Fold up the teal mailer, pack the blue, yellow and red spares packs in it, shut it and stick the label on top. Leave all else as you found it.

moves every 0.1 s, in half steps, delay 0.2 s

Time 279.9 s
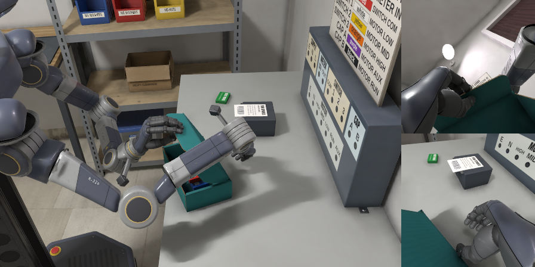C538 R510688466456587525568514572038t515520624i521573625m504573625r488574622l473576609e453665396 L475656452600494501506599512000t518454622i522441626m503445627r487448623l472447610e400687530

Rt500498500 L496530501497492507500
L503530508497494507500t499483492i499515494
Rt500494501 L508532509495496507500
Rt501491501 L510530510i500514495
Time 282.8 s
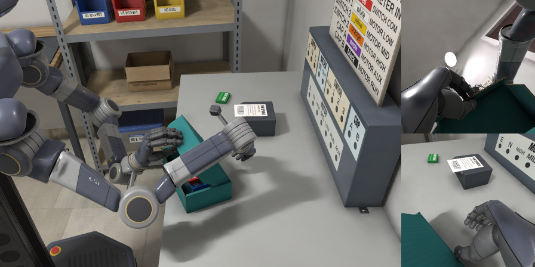C538 R511688467456587524568514572045t518513625i521573625m504573625r488574622l473576609e453665396 L475663451599488503512598517007t517461624i522439626m504439628r486441624l472446609e400687528

Rt499503500 L487482498491500520500i499480498m500487499r502487498l502477498
Rt498506499 L483486495491500520500t499511500i499488499r501493498l501490499
Rt497506499 L481490493493500518500i500499501l500499500
L486494499496500511500i500505501
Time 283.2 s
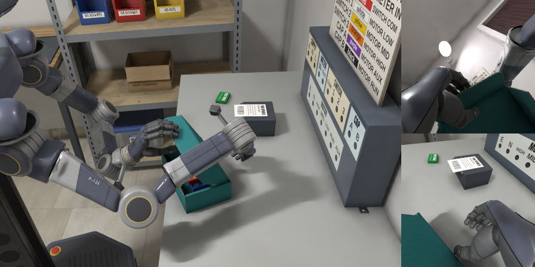C538 R511688467456587524568514572043t518515625i521573625m504573625r488574622l473576609e453665396 L473660450600503503496599511045t516481624i521419624m504423626r487424622l473419608e398689527

hold
hold
L498500500
L496498499500498500500m500501500
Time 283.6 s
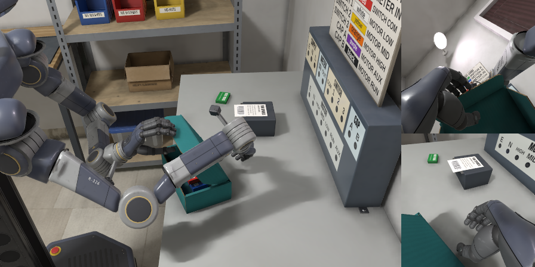C538 R511688467456587524568514572038t515520624i521573625m504573625r488574622l473576609e453665396 L470659449599511503489599509047t515484624i521422625m504422626r487422621l473420609e397690526

R494498503500496500500 L489490496496494509500
R491498506500492500500 L482482491491490520500
R489498506500490500500 L478482490490488524500
R489498506500490500500 L476482490490488524500
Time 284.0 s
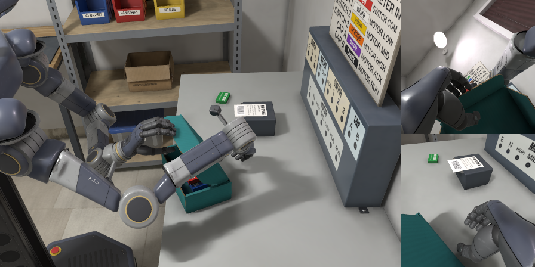C538 R510688467456587524567514573038t515520624i521573625m504573625r488574622l473576609e454665396 L470659449599513505486599507046t515484624i521422625m504423626r487422621l473420609e397691524

R491498506500490500500 L478482492490488522500
R491498506500490498500 L482478493490490524500
R491498508500490498500 L491464497493494530500
R489498508500490500500 L500452500496498533500
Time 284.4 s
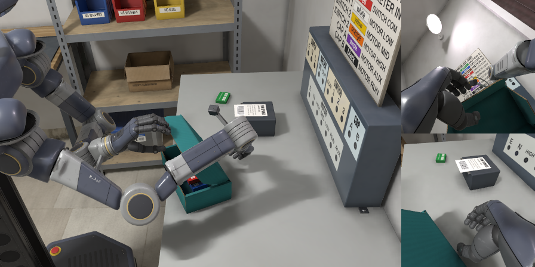C538 R508688468454587520561514578038t515520624i521573625m504573625r488574622l473576609e454664398 L465655447593534512466594496046t515484624i521422625m504423626r487422621l473420609e400691511

R489498506500492500500 L505454503496500533500
R491500506500492500500 L509464504494500534500
L513474506496500533500
L520484509498500533500
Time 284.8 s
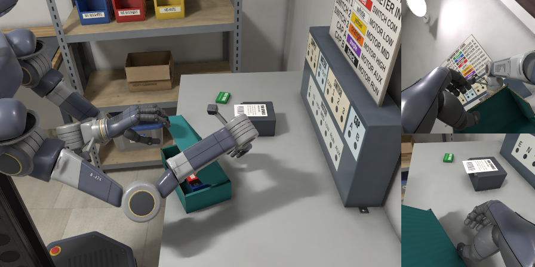C538 R507688469453587517556514582038t515520624i521573625m504573625r488574622l473576609e455663399 L465648447583554512446584492046t515484624i521422625m504423626r487422621l473420609e406686504

L537488514500496535500
L554492517504494534500e540452483
L571498520510494533500
L575502521513494528500
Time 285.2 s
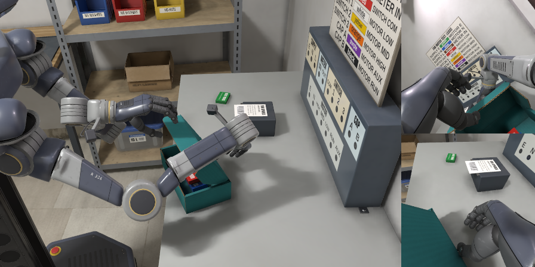C538 R506688469453587516554514583038t515520624i521573625m504573625r488574622l473576609e455663399 L471645449563576513424565490046t515484624i521422625m504423626r487422621l473420609e416675496

L545502512507496517500
hold
L496500503
L496498503
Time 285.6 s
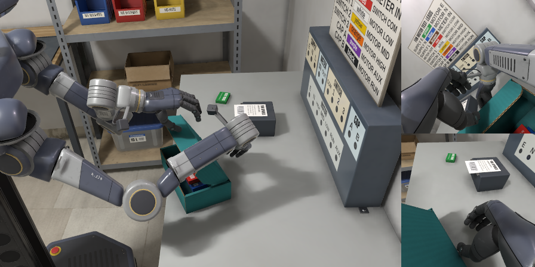C538 R507689469453587516554514583038t515520624i521573625m504573625r488574622l473576609e455663399 L483646452548585520414551491046t515484624i521422625m504423626r487422621l473420609e420669494

hold
hold
L500500500
hold
L498498502
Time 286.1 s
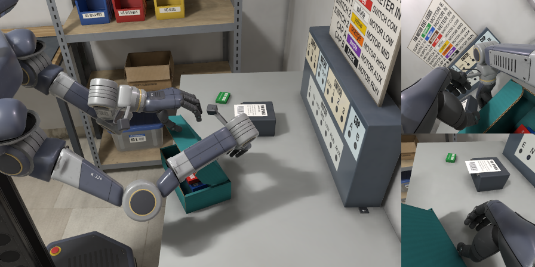C538 R506688469453587516554514583037t515520624i521573625m504573625r488574622l473576609e455663399 L483645452549585520415551491046t515484624i521422625m504423626r487422621l473420609e420669494

hold
hold
R496498501 L496502501
R492498499500498500500 L487516496497500507500
R487498498 L478532492496500513500
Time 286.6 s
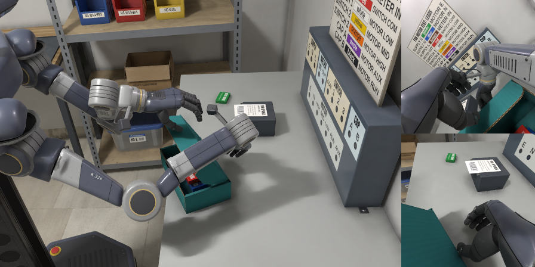C538 R506688469453587516554514583037t515520624i521573625m504573625r488574622l473576609e455663399 L483646452549585520415551491046t515484624i521422625m504423626r487422621l473420609e420669494

R489498498500498500500 L474538490496498511500
L476540492497498507500
L479540494499500504500
Rt501497501 L483540497498500502500
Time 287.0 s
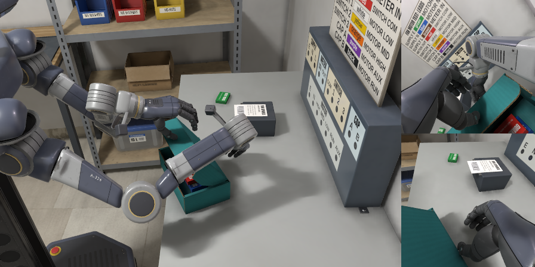C538 R505688469453587516553514584036t515522624i521573625m504573625r488574622l473576609e455664399 L479654450542589518411544489046t515483624i521422625m504423626r487422621l473420609e417672493

L489540498
L496538501
Rt501496501 L503536504
L507536505500500502500t500499501
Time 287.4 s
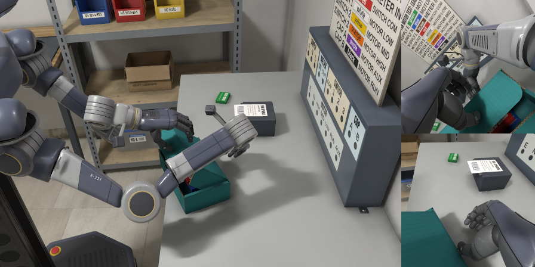C538 R505688469453587516553514584036t515522624i521573625m504573625r488574622l473576609e455664399 L476662449541590517410543489047t515485624i521422625m504423626r487422621l473420609e413678494

Rt501495500 L510538508494500513500
Rt501495500 L512534508490500522500t500497500
L509520506493500518500t499495500
Rt501494501 Lt499493500
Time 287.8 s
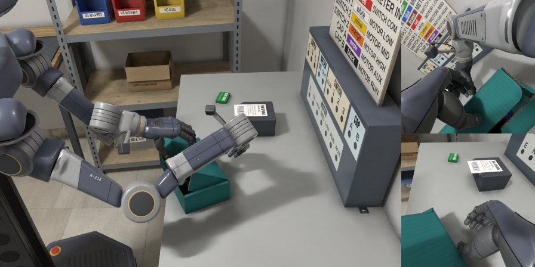C538 R505688469453587516553514584035t515522624i521573625m504573625r488574622l473576609e455664399 L478670449532594514407534487051t516488625i521422625m504423626r487422621l473420609e412680495

Lt499492500
Rt501493501 Lt499491499
Lt499491499
Rt502493500 L503508506t498490499
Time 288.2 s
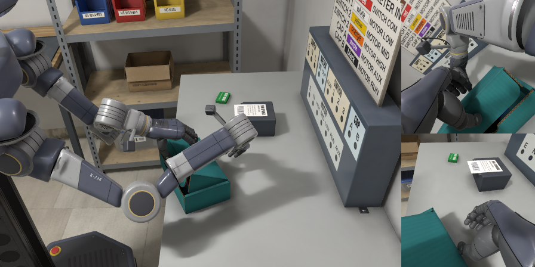C538 R505688469453587516553514584036t514522624i521573625m504573625r488574622l473576609e455664399 L478671449529595513406531487050t516488625i521422625m504423626r487422621l473420609e412679495

Rt502492500 L503518506t498490499
L498522502503500491500
L492522499505500485500t499491499
Rt502491501 L486522499507500482500
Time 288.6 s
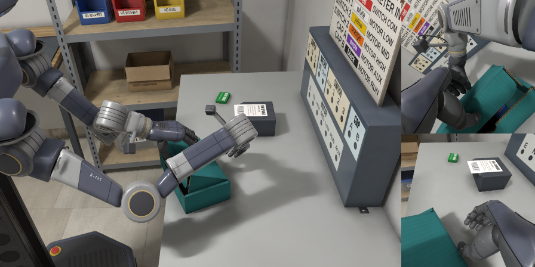C538 R505688469453587516553514584036t514522624i521573625m504573625r488574622l473576609e455664399 L478674449531594513406533487047t515484624i521422625m504423626r487422621l473420609e410681496

L483520497507500482500
L487510498
Rt502492501 Lt499497500i501502500
hold
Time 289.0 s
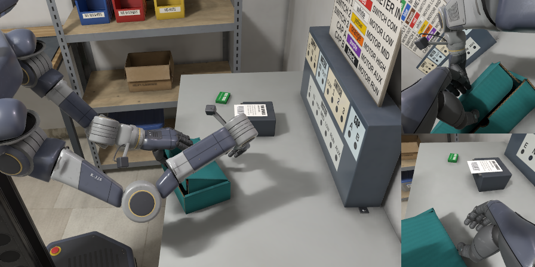C538 R505688469453587516553514584038t515520624i521573625m504573625r488574622l473576609e455664399 L475677448540590517410542489043t515480624i521421625m504423626r487422621l473420609e406685498

Rt503493501 L500500502t500498500
L498502502500500500500t500498500
L488510502496500509500t500499500i500503500
Rt503494500 L480516502491502520500
